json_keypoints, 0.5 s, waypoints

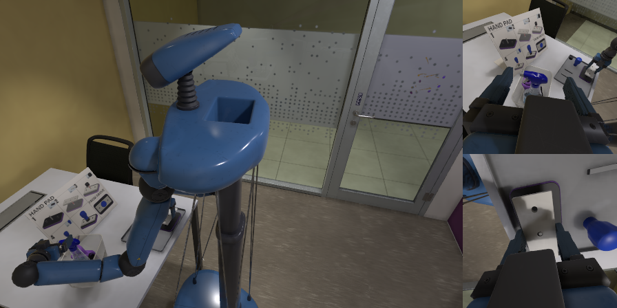R 294 -242 66, 0 1 -100, 99 -13 0, 56. L 545 243 376, 33 -85 -41, -93 -36 0, 94. Base. Camera -252 834 1281, 13 -82 -56, -99 -16 0
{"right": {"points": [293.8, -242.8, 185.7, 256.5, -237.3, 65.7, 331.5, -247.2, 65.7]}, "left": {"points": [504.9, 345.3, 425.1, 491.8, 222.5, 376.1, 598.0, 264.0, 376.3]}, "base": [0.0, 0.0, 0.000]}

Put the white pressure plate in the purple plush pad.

{"right": {"points": [294.5, -242.4, 173.8, 260.7, -237.6, 53.8, 328.8, -246.7, 53.9]}, "left": {"points": [505.1, 345.2, 425.0, 491.9, 222.5, 376.0, 598.1, 264.0, 376.2]}}
